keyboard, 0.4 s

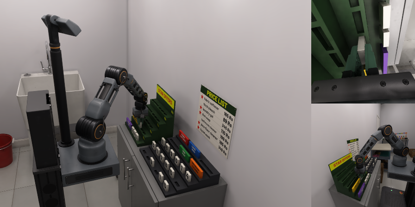R -70 875 1587, 0 100 1, -93 0 -36, 11. Base. Camera 978, 2 42 91, 100 -4 0

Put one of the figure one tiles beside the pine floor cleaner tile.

> d1 f2 s1 z14
